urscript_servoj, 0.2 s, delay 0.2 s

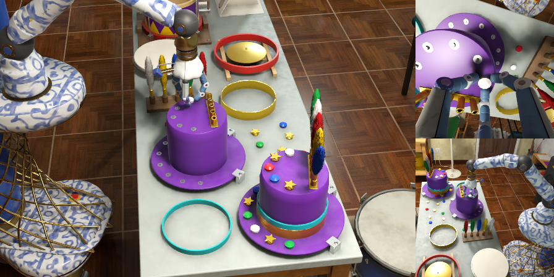R joints 3 41 -7 71 5 68 -101, 617 -74 194, 0 0 -100, -1 100 0, 26, tips 0 -21 145, 18 11 145, -18 11 145. Torso joints 498. Base. Camera 951 -1513 1260, -15 76 -64, 98 17 -2
servoj([0.0582, 0.7108, -0.1274, 1.2376, 0.0925, 1.1949, -1.7649])
rq_move(209)
set_thumb([0.000, -0.021, 0.145])
set_index([0.018, 0.011, 0.145])
set_middle([-0.018, 0.011, 0.145])
set_torso([0.498])
set_base([0.000, 0.000, 0.0000])

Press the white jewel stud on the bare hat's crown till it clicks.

servoj([0.0589, 0.6945, -0.1266, 1.2128, 0.0889, 1.2357, -1.7614])
rq_move(227)
set_thumb([0.000, -0.016, 0.147])
set_index([0.013, 0.008, 0.147])
set_middle([-0.013, 0.007, 0.147])
